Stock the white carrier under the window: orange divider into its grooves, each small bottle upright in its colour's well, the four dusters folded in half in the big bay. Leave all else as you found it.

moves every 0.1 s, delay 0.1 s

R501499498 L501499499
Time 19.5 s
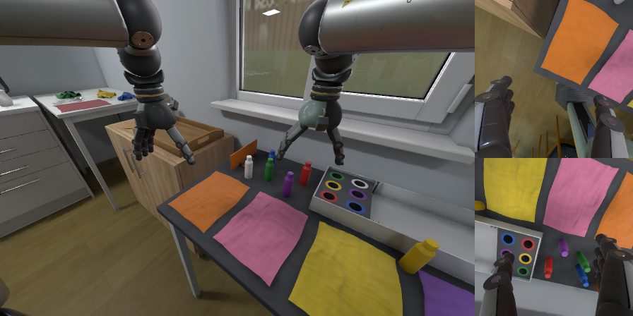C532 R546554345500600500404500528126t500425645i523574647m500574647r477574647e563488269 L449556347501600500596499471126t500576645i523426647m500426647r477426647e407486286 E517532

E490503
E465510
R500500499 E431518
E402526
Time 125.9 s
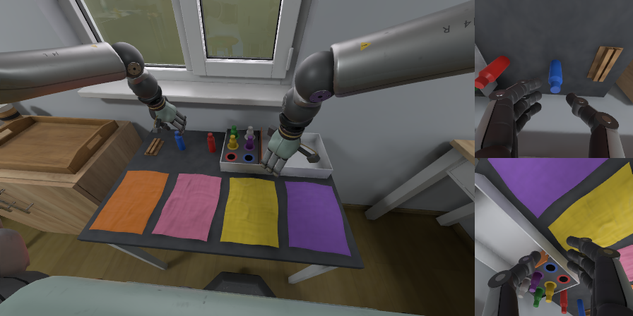C548 R533601335498599513440509421042t500470645i523529647m500529647r477529647e591494289 L430606390503594534400500509039t500529645i523472647m500473647r477472647e389525306 E505548

R522504475496482498500e525508492
R522503475496482499500e529515494
R523503476496483499500e525511491
R523504476496483498500e520506489
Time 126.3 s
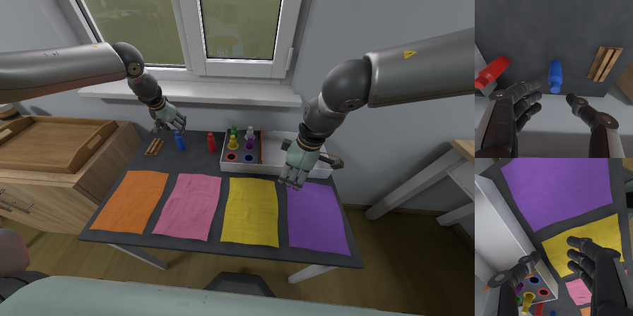C548 R543603325498600506464505407042t500469645i523529647m500529647r477529647e603498284 L430606390503594534400500509039t500529645i523472647m500473647r477472647e389525306 E505548

R520503477496484498500e518508492
R517502480497486498500m500501500e518511494
R514502484497489499500e514509495
R511502487498491499500
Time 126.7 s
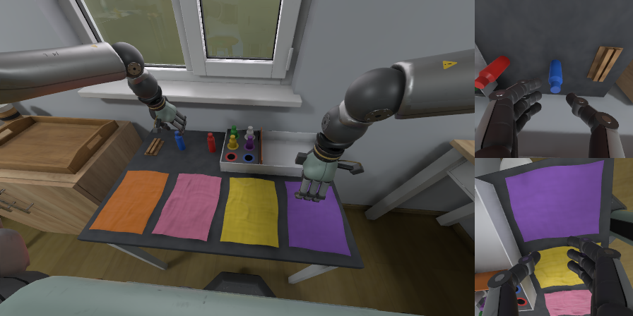C548 R551604316499600501484501401043t500469645i523529647m500530647r477529647e611502280 L430606390503594534400500509039t500529645i523472647m500473647r477472647e389525306 E505548

R508501491499494499500
R505500494499496499500e505506501
hold
hold
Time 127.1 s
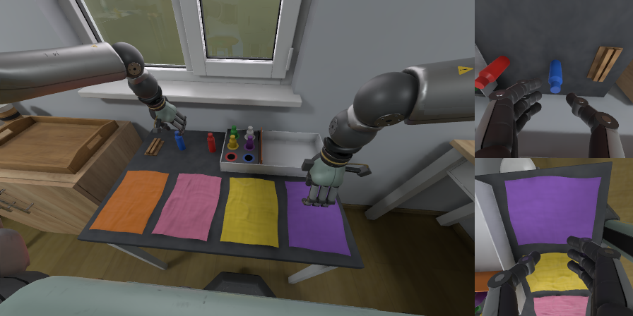C548 R553605314500600500491500400043t500469645i523529647m500530647r477529647e613504279 L430606390503594534400500509039t500529645i523472647m500473647r477472647e389525306 E505548

hold
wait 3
R499500499
hold
hold
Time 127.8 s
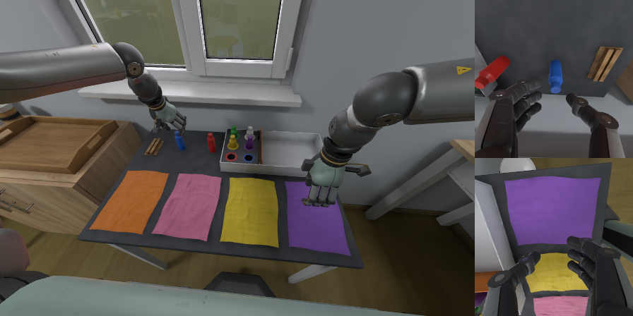C548 R553605314500600500491500400043t500469645i523529647m500530647r477529647e613503280 L430606390503594534400500509039t500529645i523472647m500473647r477472647e389525306 E505548

hold
L500500499
L500502500t500499500i500501500m500501500r500501500
L500506501i500502500
L500509502t500498500m500503500r500502500
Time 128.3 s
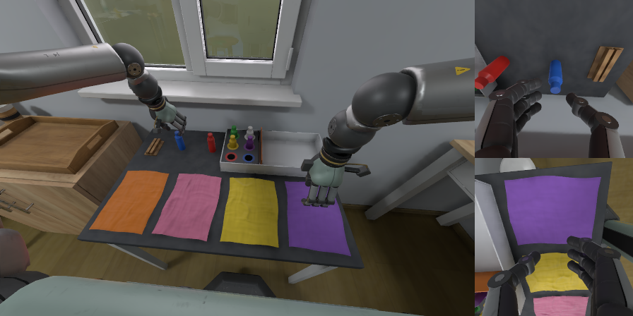C548 R553605314500600500491500400043t500469645i523529647m500530647r477529647e613503280 L430607390503594534400500509038t500529645i523472647m500473647r477473647e389525306 E505548

L499510503t500497499m500502499
L499510503t500494498i500503499m500504499r500503499
L500511503t500497500i500503500m500502500r500503500
L500510502t500498500i500502500m500501500r500502500
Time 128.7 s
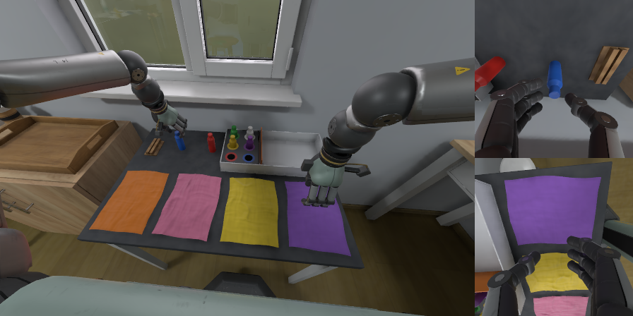C548 R553605314500600500491500400043t500469645i523529647m500530647r477529647e613503280 L430612392503594534400500509032t500525644i523475646m500476646r477475646e390528308 E505548

L500506501500499499500t500501501
L500504501t500499500i500501500m500501500
Lt500500501r500501500
hold
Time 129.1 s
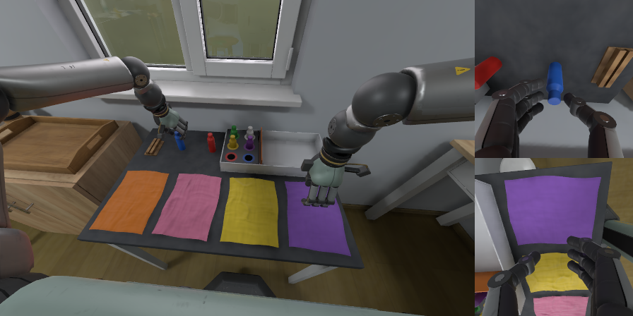C548 R553605314500600500491500400043t500469645i523529647m500530647r477529647e613503279 L430615393503594534400500508030t500525645i523476647m500477646r477476647e390529308 E505548

Lt500499500i500502500m500501500r500502500
Lt500495500i500505500m500504500r500505500
Lt500494500i500508500m500508500r500508500
Li500505500m500510500r500505500
Lt500494500i500505500m500505500r500505500
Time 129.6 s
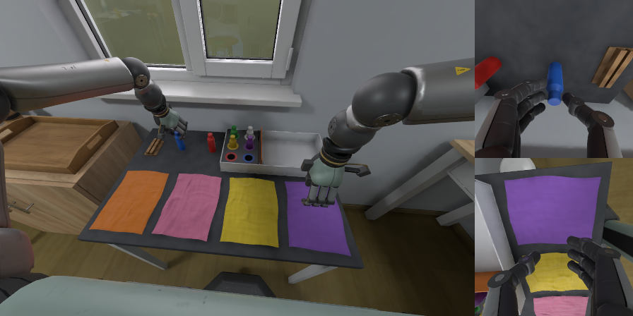C548 R553605314500600500491500400043t500469645i523529647m500530647r477529647e613503279 L430615393503594534400500508022t500521645i523482647m500482647r477482647e390529308 E505548

Lt500494500i500505500m500501500r500505500
Lt500496498i500501499m500501499r500501499
Lt500495497i500501499m500504498r500501499
Lt500494497i500501499m500506498r500501499
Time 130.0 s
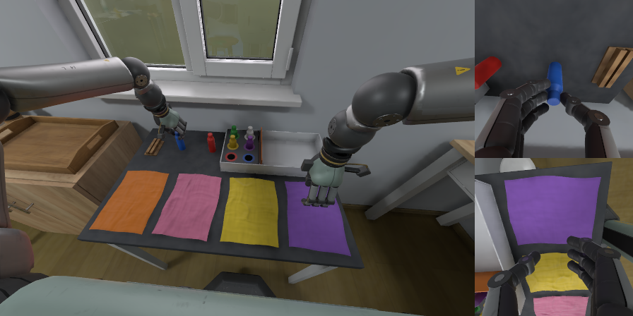C548 R553605314500600500491500400043t500469645i523529647m500530647r477529647e613503280 L430614393503594534400500508017t500518645i523486646m500482647r477486646e390529308 E505548

Lt500495498
Lt500494498i500502499m500507498r500502499
Li500502500r500502500
hold
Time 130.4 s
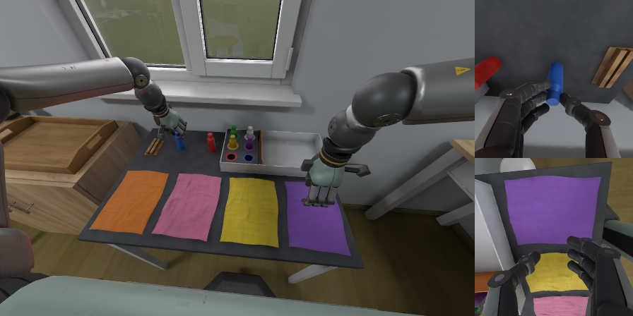C548 R553605314500600500491500400043t500469645i523529647m500530647r477529647e613503279 L430615393503594534400500508016t500517644i523487645m500483647r477487645e390529308 E505548

Lt500495499m500508498
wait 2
L500496499
L500491499
L501483499
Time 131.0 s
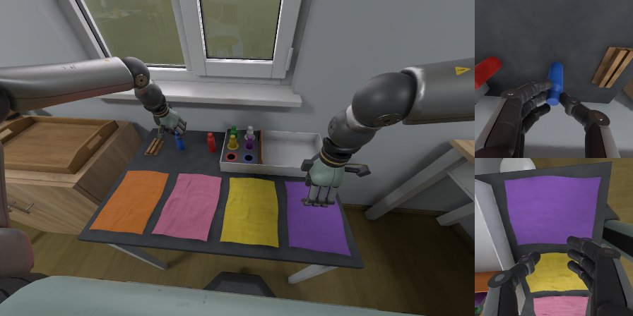C548 R553605314500600500491500400043t500469645i523529647m500530647r477529647e613503279 L430614393503594534400500508016t500517645i523488646m500483647r477488646e390529308 E505548

L502477498t500494498i500501500m500509497r500501500
L505471492501500500500
L509467486502500500500
L514468479502501500500e496484490
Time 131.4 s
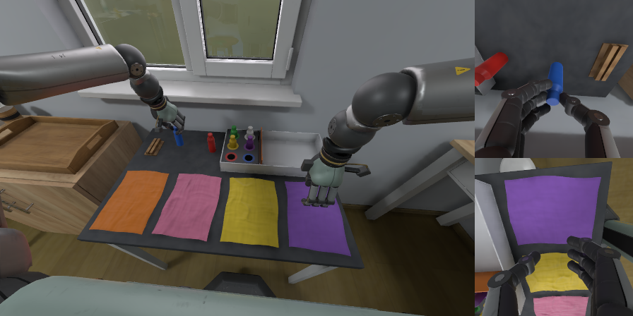C548 R553605314500600500491500400043t500469645i523529647m500530647r477529647e613503279 L431603391503594535400501508016t500516645i523489646m500483647r477489646e389524305 E505548

L520472474502501500500e497485491
L528481473e502488496
L534490475
L538496477
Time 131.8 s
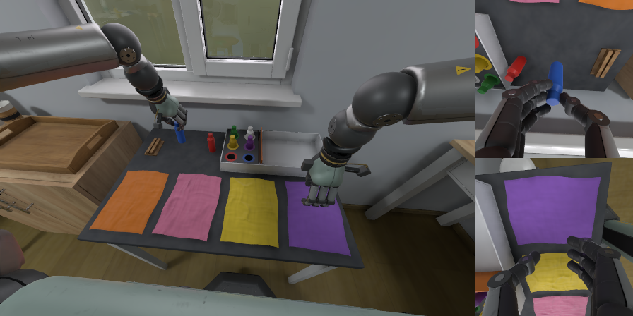C548 R553605314500600500491500400043t500469645i523529647m500530647r477529647e613503280 L441593381504593537400500510016t500516645i523489646m500483647r477489646e389518303 E505548

L540498477
L540498477500500499500e521487508
L541498479e526482508
L542499484e531485511
